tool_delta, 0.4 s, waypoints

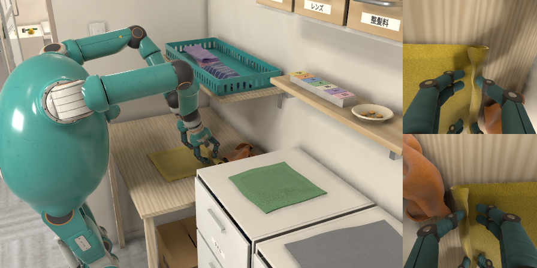R 15 832 1504, 34 93 17, -85 38 -36, 20, tips 0 -19 145, 12 18 147, -12 18 147. L -39 833 1629, 35 93 11, 85 -37 37, 19, tips 0 19 145, 12 -17 146, -12 -17 146. Base. Camera 868, -1 43 90, 100 3 0

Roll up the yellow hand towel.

R500530490485500500505t500497500i500502500m500502500 L500470490514500500505t500502500i500496500m500498500 B500500500
